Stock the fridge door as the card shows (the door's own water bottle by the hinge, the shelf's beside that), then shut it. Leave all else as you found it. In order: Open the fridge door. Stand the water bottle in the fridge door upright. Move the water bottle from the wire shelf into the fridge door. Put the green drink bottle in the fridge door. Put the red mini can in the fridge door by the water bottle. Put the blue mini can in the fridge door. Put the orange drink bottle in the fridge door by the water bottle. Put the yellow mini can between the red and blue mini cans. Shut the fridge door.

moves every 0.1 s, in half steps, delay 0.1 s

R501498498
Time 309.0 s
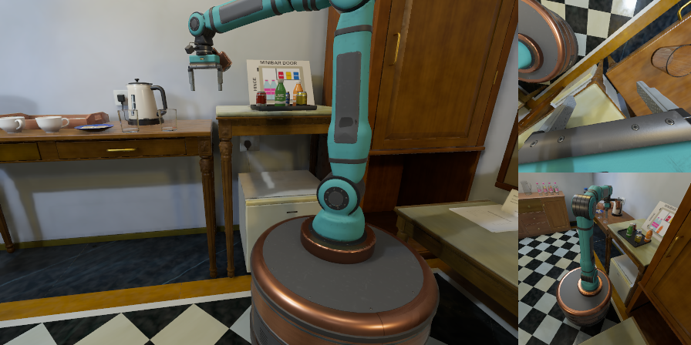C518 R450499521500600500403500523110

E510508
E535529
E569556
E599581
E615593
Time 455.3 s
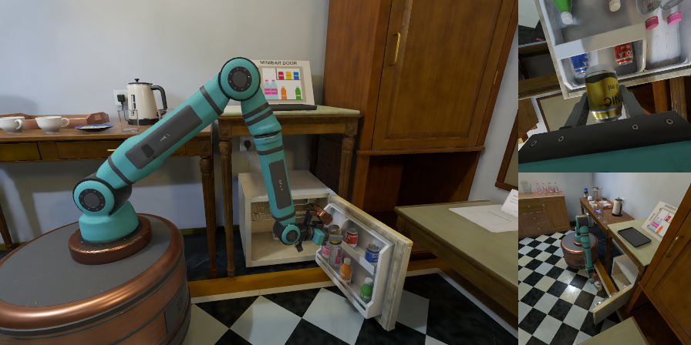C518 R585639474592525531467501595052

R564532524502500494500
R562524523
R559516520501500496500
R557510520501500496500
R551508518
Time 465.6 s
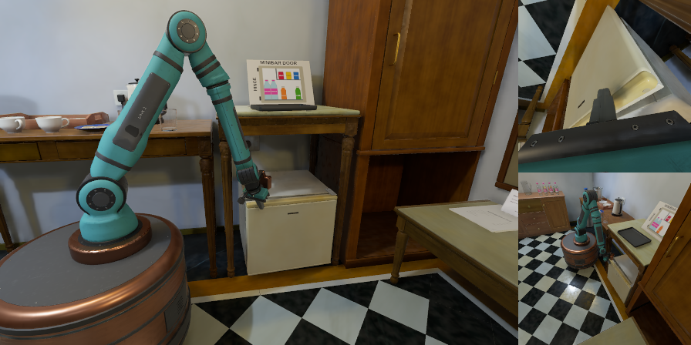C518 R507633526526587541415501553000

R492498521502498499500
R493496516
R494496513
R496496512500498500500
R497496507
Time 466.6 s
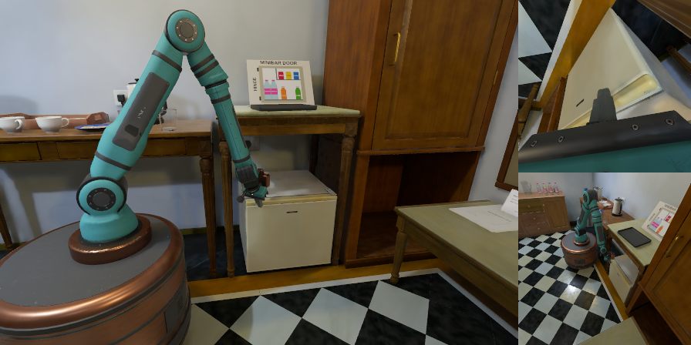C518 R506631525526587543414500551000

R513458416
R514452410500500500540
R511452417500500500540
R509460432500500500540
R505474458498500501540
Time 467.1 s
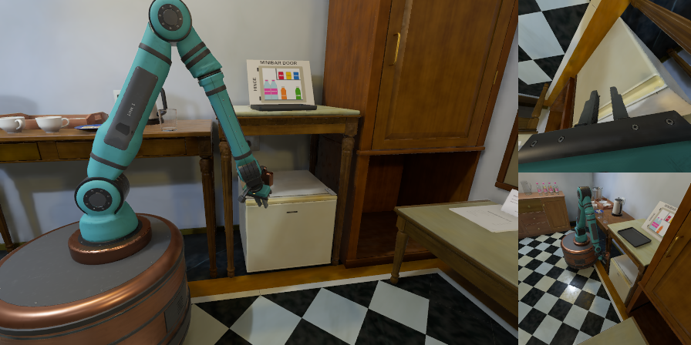C518 R509622507525586543414500551040

R502488480498500501540
hold
hold
hold
hold
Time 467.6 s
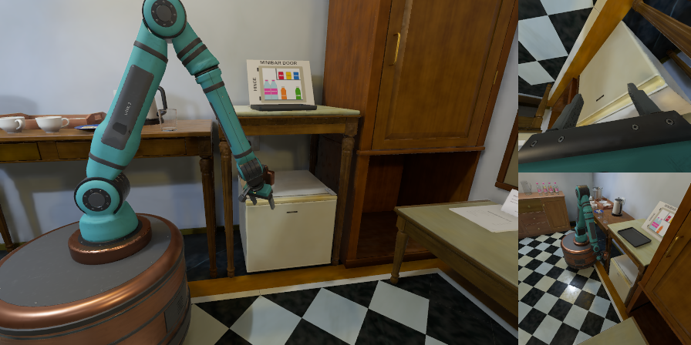C518 R509621504525587543414500551080

hold
hold
hold
hold
hold
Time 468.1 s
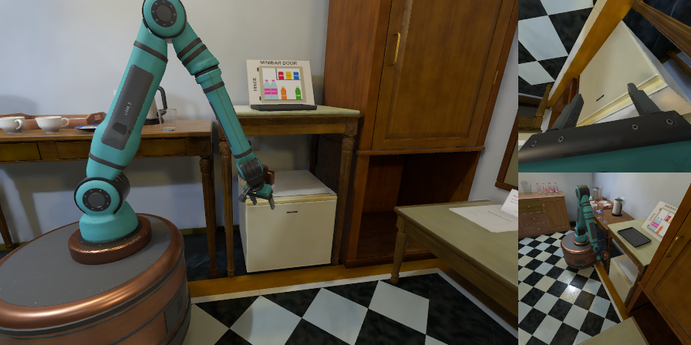C518 R509621504525587543414500551080

done
